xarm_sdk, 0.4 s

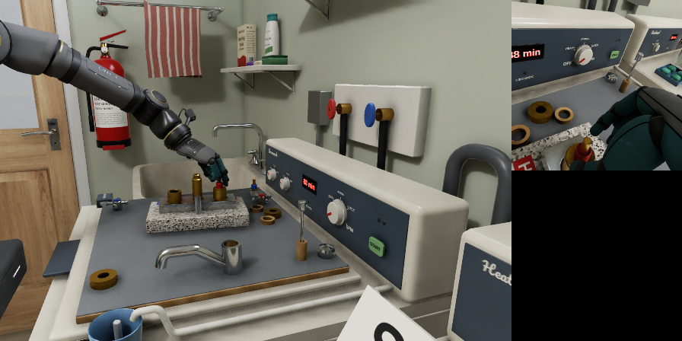R 583 153 111, 41 21 -89, 44 -90 -1, 20, tips 13 17 104, 13 62 105, 5 37 62. Base. Camera 414 -615 335, 31 92 -25, 95 -32 0
arm.set_servo_cartesian([583.2, 153.2, 111.5, -179.5, -27.7, 25.9])
arm.set_gripper_position(208)
arm.move_thumb(12.8, 17.1, 104.1)
arm.move_index(12.8, 62.1, 105.4)
arm.move_middle(5.3, 36.6, 61.9)
base.move(0.0, 0.0, 0.0)

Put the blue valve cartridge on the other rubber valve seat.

arm.set_servo_cartesian([604.9, 180.1, 141.7, -179.9, -29.4, 33.8])
arm.move_thumb(13.0, 17.7, 104.5)
arm.move_index(12.8, 61.8, 105.4)
arm.move_middle(5.3, 36.8, 62.8)
base.move(0.1, -0.1, 0.0)
